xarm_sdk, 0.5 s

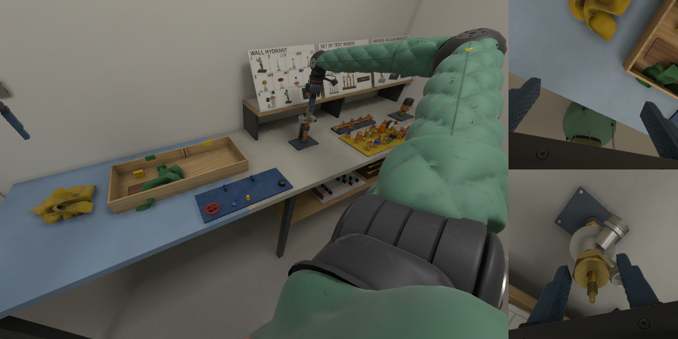R 634 -917 1004, 0 0 -100, -61 79 0, 50. L 857 158 1147, 0 0 -100, 0 -100 0, 110. Head -42 41. Camera 125 -62 1410, 56 -50 -66, -67 -74 0
right.set_servo_cartesian([633.8, -916.9, 1003.7, 179.8, -0.1, -142.2])
right.set_gripper_position(389)
left.set_servo_cartesian([857.2, 158.1, 1146.7, -179.9, 0.1, 0.0])
left.set_gripper_position(850)
head.move(-42.0, 40.9)

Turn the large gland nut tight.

right.set_servo_cartesian([633.9, -917.1, 1003.4, 179.7, 0.0, -80.2])
left.set_servo_cartesian([857.1, 158.1, 1146.8, -179.8, 0.1, 0.0])
